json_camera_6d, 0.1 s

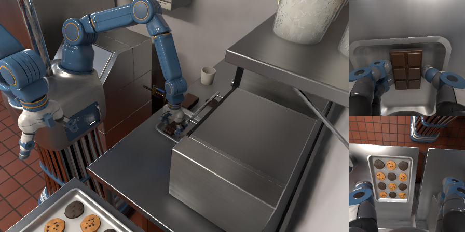R -348 59 719, -6 75 66, 58 -51 63, 115, tips 0 -72 116, 15 70 117, -15 70 117. L -7 45 1190, -6 75 66, -78 -45 44, 46, tips 0 35 116, 15 -34 117, -16 -34 117. Camera 853, 6 -75 -66
{"right": {"position": [-0.348, 0.059, 0.719], "rotation": [-0.811, -0.422, 0.406, 0.582, -0.508, 0.635], "gripper": 0.115, "thumb": [0.000, -0.072, 0.116], "index": [0.015, 0.070, 0.117], "middle": [-0.015, 0.070, 0.117]}, "left": {"position": [-0.007, 0.045, 1.190], "rotation": [-0.625, 0.484, -0.612, -0.778, -0.447, 0.441], "gripper": 0.046, "thumb": [0.000, 0.035, 0.116], "index": [0.015, -0.034, 0.117], "middle": [-0.016, -0.034, 0.117]}}

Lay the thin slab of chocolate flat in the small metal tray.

{"right": {"position": [-0.348, 0.059, 0.719], "rotation": [-0.811, -0.421, 0.407, 0.582, -0.508, 0.635], "gripper": 0.115, "thumb": [0.000, -0.072, 0.116], "index": [0.015, 0.070, 0.117], "middle": [-0.015, 0.070, 0.117]}, "left": {"position": [-0.008, 0.052, 1.196], "rotation": [-0.625, 0.485, -0.612, -0.778, -0.446, 0.442], "gripper": 0.031, "thumb": [0.000, 0.031, 0.114], "index": [0.015, -0.030, 0.116], "middle": [-0.016, -0.030, 0.117]}}
